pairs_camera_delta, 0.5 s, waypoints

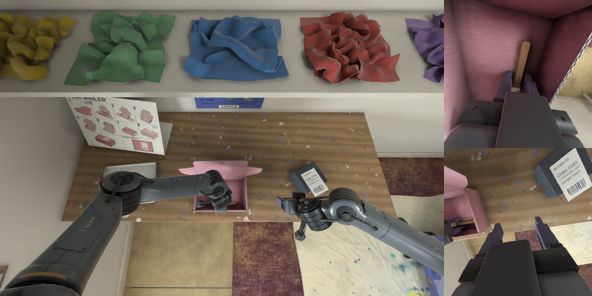R 264 208 731, 0 9 100, 100 0 0, 70. L -5 260 884, 0 36 93, 0 93 -36, 28. Base. Camera 936, 0 -36 -93

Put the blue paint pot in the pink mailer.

L: position x=-4 y=-26 z=-63 | base forward=+0 left=+0 turn_left=+0.0
